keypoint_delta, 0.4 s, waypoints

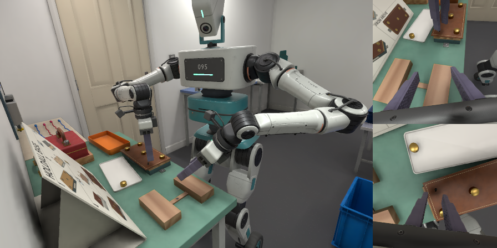R -175 391 724, 0 100 1, -25 -1 97, 34. L -20 379 588, -61 71 35, 49 0 87, 76. Base. Camera 1281, -2 34 94, 100 7 0

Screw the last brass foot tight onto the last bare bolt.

R444502438531499526463499472 L500500500 B500500500
